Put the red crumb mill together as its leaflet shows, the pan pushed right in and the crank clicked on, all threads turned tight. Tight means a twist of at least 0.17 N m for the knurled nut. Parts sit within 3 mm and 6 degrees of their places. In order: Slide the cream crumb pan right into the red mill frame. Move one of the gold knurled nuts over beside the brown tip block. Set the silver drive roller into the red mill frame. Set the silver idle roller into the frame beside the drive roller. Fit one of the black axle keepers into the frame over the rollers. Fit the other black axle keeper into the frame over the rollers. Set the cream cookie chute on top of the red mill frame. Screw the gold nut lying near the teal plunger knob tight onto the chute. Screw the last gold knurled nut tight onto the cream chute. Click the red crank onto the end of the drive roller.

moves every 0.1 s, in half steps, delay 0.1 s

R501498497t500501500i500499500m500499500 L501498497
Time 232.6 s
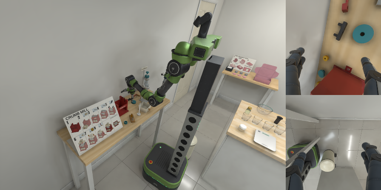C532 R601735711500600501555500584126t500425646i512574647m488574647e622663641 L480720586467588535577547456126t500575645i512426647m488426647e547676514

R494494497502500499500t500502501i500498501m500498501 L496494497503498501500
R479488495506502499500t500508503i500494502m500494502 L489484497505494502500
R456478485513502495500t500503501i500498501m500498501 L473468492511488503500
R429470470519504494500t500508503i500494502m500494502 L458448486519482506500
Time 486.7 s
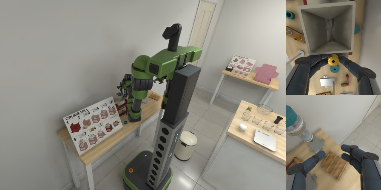C532 R563697639488577563598501518036t500473645i512526646m488526646e578701535 L472703563499600500434499575021t500521645i512485646m488481647e503698482

Lt500500499i500496500m500498500
Lt500501500i500496500
Li500496501
L500498497500486500500i500497501
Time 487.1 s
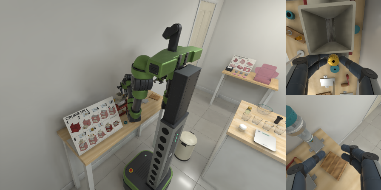C532 R563697639488577563598501518036t500473645i512526646m488526646e578701535 L472703563499600500434499575025t500522645i512481646m488479647e503698482

L500498497500454500500
L502498499502424499500
L502500499502406499500i500499500
L502500499500416500500
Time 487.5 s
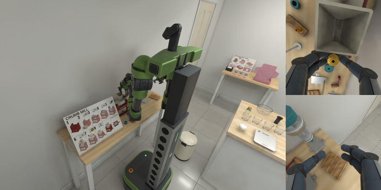C532 R563697639488577563598501518036t500473645i512526646m488526646e578701535 L472703563500600501411500546027t500523645i512479647m488478647e503698486

L500498500500448500500
hold
hold
Lt500496501i500505500m500506500
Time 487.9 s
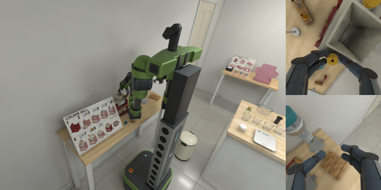C532 R563697639488577563598501518036t500473645i512526646m488526646e578701535 L472703563500600501403500525027t500523645i512479647m488478647e503697489

hold
Lt500496500i500505500m500506500
Lt500497500i500501500m500501500
Lt500493497i500505498m500506497
Lt500488495i500508497m500510496
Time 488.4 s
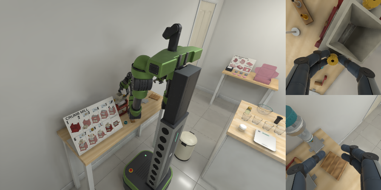C532 R563697639488577563598501518036t500473645i512526646m488526646e578701535 L472703563500600501403500525018t500518646i512484647m488483647e503697489

L500500497500514500500t500488495i500509497m500511496
L502498496500546500500t500487495i500509497m500512496
L502498496500576500500t500486494i500510496m500513495
L502498496501594502500t500485493m500513495
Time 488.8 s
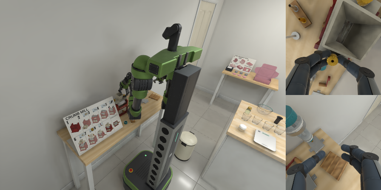C532 R563697639488577563598501518036t500473645i512526646m488526646e578701535 L472703563500600500411500546015t500517645i512487646m488484646e503697486

L502498496501584502500t500483492i500510496m500515494
L502496496501554502500t500481491i500510496m500516493
Lt500479490i500512495m500518492
hold
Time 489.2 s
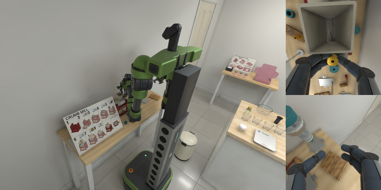C532 R563697639488577563598501518036t500473645i512526646m488526646e578701535 L472703563500600500434500575014t500517644i512488645m488484646e503698483

hold
Lt500479490
Lt500488495i500506497m500510496
Lt500499500i500501500m500501500
Lt500501500i500498500m500499500
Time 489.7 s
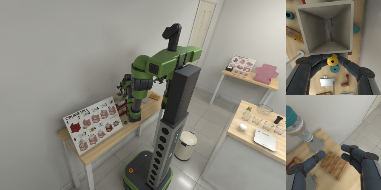C532 R563697639488577563598501518036t500473645i512526646m488526646e578701535 L472703563500600500435500576015t500518645i512488645m488484646e503698482

Lt500502500i500497500m500497500
Lt500502500i500496500m500497500
Lt500501499
Lm500498500
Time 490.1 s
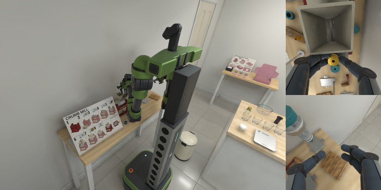C532 R563697639488577563598501518036t500473645i512526646m488526646e578701535 L472703563500600500435500576021t500521645i512484645m488481646e503698482

hold
L500500497500484500500
L500500497500452500500
L500500497500424500500
L500500497500408500500i500497500m500499500
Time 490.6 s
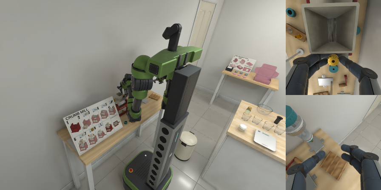C532 R563697639488577563598501518036t500473645i512526646m488526646e578701535 L472703563500600500427500569022t500521644i512484645m488480646e503698483

L500498497500416500500t500501501i500496501
L502498499501448502500i500496501m500499500
Li500497501m500499500
L500498497500494500500
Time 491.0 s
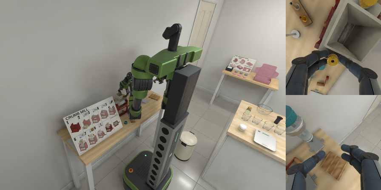C532 R563697639488577563598501518036t500473645i512526646m488526646e578701535 L472703563500600501403500526025t500522645i512480646m488479646e504697488

Lt500496500i500504500m500504500
hold
Lt500496500i500504500
Lt500496500i500504500m500505500
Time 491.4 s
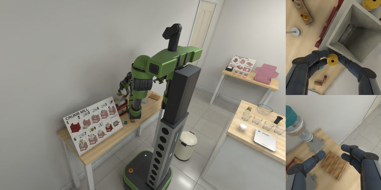C532 R563697639488577563598501518036t500473645i512526646m488526646e578701535 L472703563500600501403500524021t500520645i512482646m488481646e503697489

Lt500497499i500502499m500503499
Lt500488495i500508497m500510496
Lt500487495i500508497m500510496
Lt500486494i500509497m500511496
L502498496500516500500t500484493i500509496m500513495
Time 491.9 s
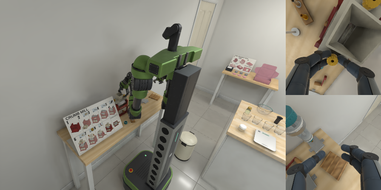C532 R563697639488577563598501518036t500473645i512526646m488526646e578701535 L472703563500600500403500525015t500517644i512487645m488483646e503697489

L502498496500548500500m500514495
L502498496500576500500t500483492i500510496m500514494
L502498496501594502500t500481491i500511496m500516494
L502498496501584502500t500479490i500513495m500518493
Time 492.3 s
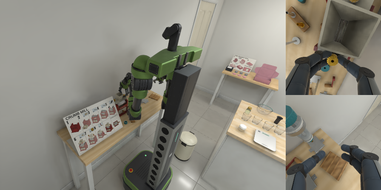C532 R563697639488577563598501518036t500473645i512526646m488526646e578701535 L472703563500600500419500559013t500516644i512488645m488484646e503698485

L502498496501554502500t500477488m500518492
hold
Lt500478489
hold
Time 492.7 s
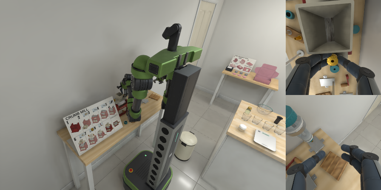C532 R563697639488577563598501518036t500473645i512526646m488526646e578701535 L472703563499600500435500576013t500516644i512488645m488485646e503698483

hold
Lt500487495i500507498m500510497
Lt500499500i500501500m500501500
Lt500501500i500499500m500499500
Lt500502500i500497500m500497500
Lt500502500i500496500m500496500
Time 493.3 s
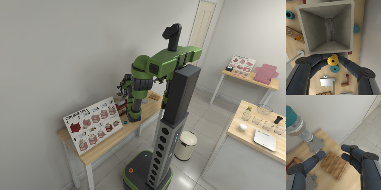C532 R563697639488577563598501518036t500473645i512526646m488526646e578701535 L472703563499600500435499576016t500519645i512487645m488484646e503698482

Lt500505500i500491501m500493500
L500498497t500506500i500491501
Lt500506500
Lt500502501i500495501
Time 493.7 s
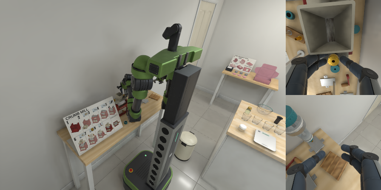C532 R563697639488577563598501518036t500473645i512526646m488526646e578701535 L472703563500600500435500576031t500525645i512478646m488477646e503698482

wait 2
L500500497m500499500
L500498497
L500494497
L500486497
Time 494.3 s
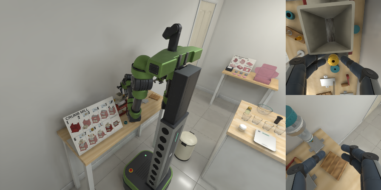C532 R563697639488577563598501518036t500473645i512526646m488526646e578701535 L472703563500600500435500576033t500525646i512476647m488476646e503698482

L500476497
L500470497
L500474497
L500482497
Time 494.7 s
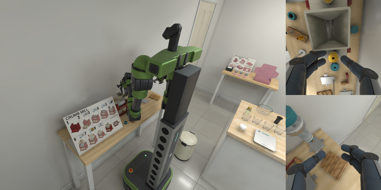C532 R563697639488577563598501518036t500473645i512526646m488526646e578701535 L472699563499600500435499576033t500525646i512476647m488476646e502698484

hold
hold
hold
L500498497500496500500t500499500i500501500m500501501
L503500498500490500500t500496499i500503499m500502500
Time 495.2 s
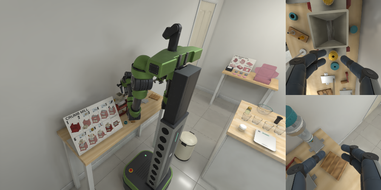C532 R563697639488577563598501518036t500473645i512526646m488526646e578701535 L472698563500600500435499576033t500525646i512476647m488476646e502697486

L505500496500480500500t500499500i500501500
L506502495500470500500m500501500
L506502495500464500500t500501500
L508504497500462500500
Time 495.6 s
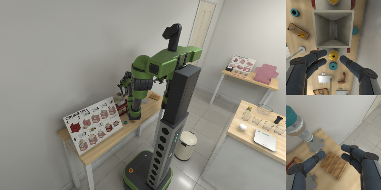C532 R563697639488577563598501518036t500473645i512526646m488526646e578701535 L473698563500600500427500569029t500523646i512477646m488477646e502697486

L506510495500470500500
L505516496500482500500
L502518496500492500500
L503514498
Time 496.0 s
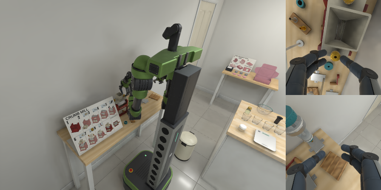C532 R563697639488577563598501518036t500473645i512526646m488526646e578701535 L474699562500600500416500554030t500524645i512477647m488477647e503697487

L516510505
L533504511
L545502504
L547500486t500496499
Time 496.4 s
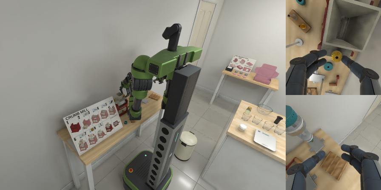C532 R563697639488577563598501518036t500473645i512526646m488526646e578701535 L476702563500600500415500553033t500527646i512477647m488477647e504697486

L536498464t500494499
L517498448t500491499
L489500444t500490498
L464500447t500488498
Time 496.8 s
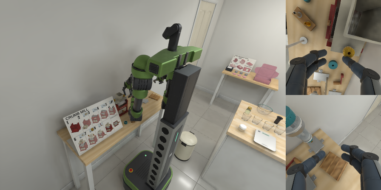C532 R564697640488577563598501518036t500473645i512526646m488526646e579701535 L483701562500600502416499555038t500532647i512477647m488477647e506699482

L446502457t500485497
L437502469t500485496
L495498484502500499500i500499500m500499500 B500500500
hold
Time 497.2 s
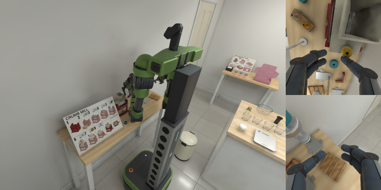C532 R565698641488577563598501517036t500473645i512526646m488526646e579701535 L481701563501600503419499559029t500523646i512477647m488477647e505699481

L506496478500496500500t500496497
L496496488t500498499
Lt500505501
Lt500507502
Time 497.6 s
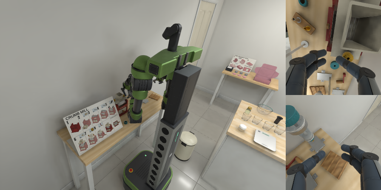C532 R562696638488576563598500518036t500473645i512526646m488526646e578701535 L480701558502600504419499559021t500514642i512476647m488476647e506699480

Lt500510503
Lt500511504
L499498498t500512504
L496492495t500513504
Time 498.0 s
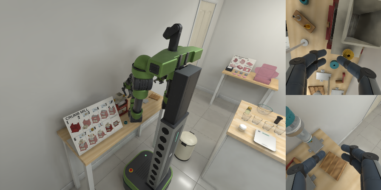C532 R564697640488577563598501518036t500473645i512526646m488526646e579701536 L481701560501600503418499558024t500517643i512476647m488476647e506699481

L496486495t500514503
L498480497t500514503
L496478498t500514502
L496482498t500514502
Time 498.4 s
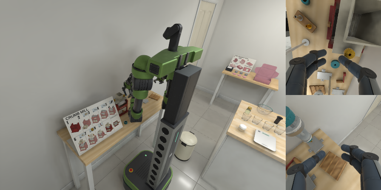C532 R564697640488577563598501517036t500473645i512526646m488526646e579701536 L482699560502600503419499558030t500523645i512476647m488476647e506698483

hold
Lt500498500
Lt500492499
hold
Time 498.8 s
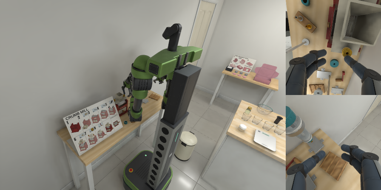C532 R564697640488577563598501518036t500473645i512526646m488526646e579701536 L481698560501600503418499558039t500533647i512476647m488476647e505698483

Lt500495499
L500500497
L496500498
L490500500500498500500
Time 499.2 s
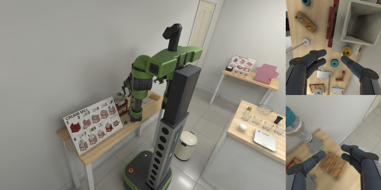C532 R564697640488577563598501517036t500473645i512526646m488526646e579701536 L481698560501600503418499558033t500526646i512476647m488476647e505698483

L482500503498496501500t500499500
L473500507497494502500
L466502511497492502500
L463504510496490501500t500498500i500502500m500502500
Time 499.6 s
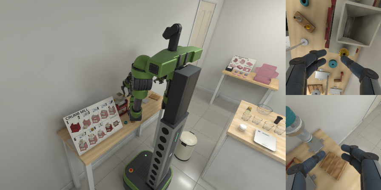C532 R564697640488577563598501517036t500473645i512526646m488526646e579701536 L478698561501600502417499556032t500525646i512476647m488476647e504698486

L469508508498482501500t500496499m500503499
L478512504498472501500t500499500i500501500m500501500
L490518500500464500500t500496499i500503499m500503499
L496520498500460500500t500500501i500501500m500501500
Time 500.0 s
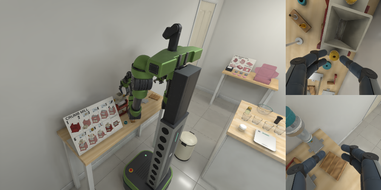C532 R564697640488577563598501517036t500473645i512526646m488526646e579701536 L473699563500600501412500548028t500523645i512477647m488478646e503697488

L499518498500464500500t500500501
L500512497500474500500t500501500
L500506497500484500500
hold
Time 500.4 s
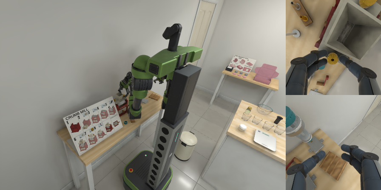C532 R564697640488577563598501517036t500473645i512526646m488526646e579701536 L472703563500600500404500527027t500522646i512478647m488479646e503697489

L500500497
Lt500499500i500502500
Lt500496500i500505500m500504500
hold
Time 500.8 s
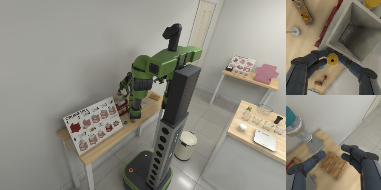C532 R564697640488577563598501517036t500473645i512526646m488526646e579701536 L472703563500600500403500524026t500522645i512479647m488479646e503697489

Lt500496500i500505500
Lt500496500i500504500m500504500
Lt500496500m500501500
Lt500492497i500506498m500506498
Lt500481491i500515494m500515494
Lt500476487i500519491m500520492
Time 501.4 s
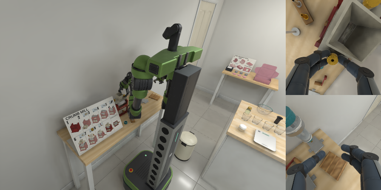C532 R564697640488577563598501517036t500473645i512526646m488526646e579701536 L472703563500600500403500525017t500517646i512484647m488482646e503697489

L500498497501524502500t500479489i500517492m500517493
L503498498501558502500t500480490i500517493m500518493
L502498496501584502500t500480491
L502498496500594500500t500482492i500515494m500515494
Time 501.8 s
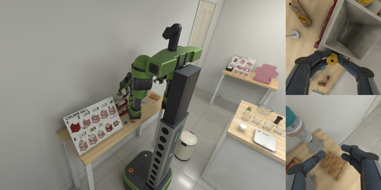C532 R564697640488577563598501518036t500473645i512526646m488526646e579701536 L472703563500600500410500544013t500515644i512486646m488484646e503698486

L500498497501576502500t500491497i500507498m500507498
Lt500500499i500499500m500499500
Lt500501500i500498500m500498500
L500498497500504500500t500502500i500497500m500497500
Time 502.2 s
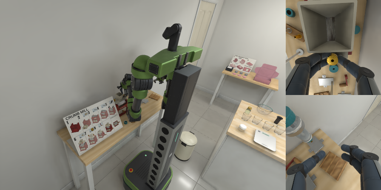C532 R564697640488577563598501517036t500473645i512526646m488526646e579701536 L472703563500600500434500575016t500517645i512485646m488483646e503698483

Lt500502500i500497500m500497500
L500498497
Lm500499500
Lt500501500i500497500
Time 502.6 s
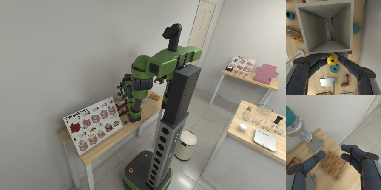C532 R564697640488577563598501517036t500473645i512526646m488526646e579701536 L472703563500600500435500576022t500520645i512482646m488480646e503698483

L500498497500476500500t500502500i500497500m500499500
L500500497500442500500
L500500497500416500500i500498500
L502500499500406500500t500501501
